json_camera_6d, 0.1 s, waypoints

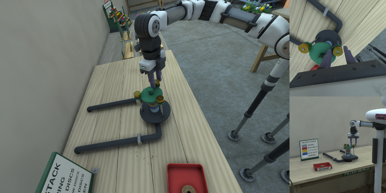R 49 -65 560, 18 69 70, 60 -64 48, 37. Base. Camera 534, -19 -69 -70
{"arm": {"position": [0.049, -0.065, 0.560], "rotation": [-0.783, -0.328, 0.529, 0.595, -0.642, 0.483], "gripper": 0.037}, "base": [0.000, 0.000, 0.000]}

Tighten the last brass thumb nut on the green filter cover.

{"arm": {"position": [0.049, -0.065, 0.560], "rotation": [-0.983, 0.144, 0.112, -0.023, -0.706, 0.708], "gripper": 0.038}, "base": [0.000, 0.000, 0.000]}
